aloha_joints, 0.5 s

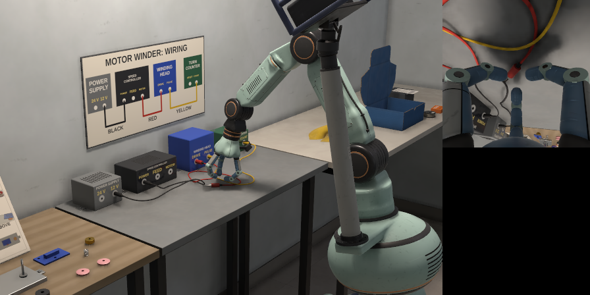R joints -4 13 114 17 30 -145, 459 73 834, 19 17 -97, -71 70 -2, 30, tips 0 -23 133, 20 11 133, -20 12 132. Torso joints 141. Base. Camera -852 1686 1616, 60 -74 -31, -78 -63 0
[-0.070, 0.231, 1.987, 0.292, 0.532, -2.533, 0.21, 0.000, -0.023, 0.133, 0.020, 0.011, 0.133, -0.020, 0.012, 0.132, 0.141, 0.000, 0.000, 0.000]

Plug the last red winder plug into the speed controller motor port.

[-0.065, 0.289, 2.003, 0.362, 0.469, -2.648, 0.21, 0.000, -0.023, 0.133, 0.020, 0.012, 0.132, -0.020, 0.011, 0.132, 0.141, 0.000, 0.000, 0.000]
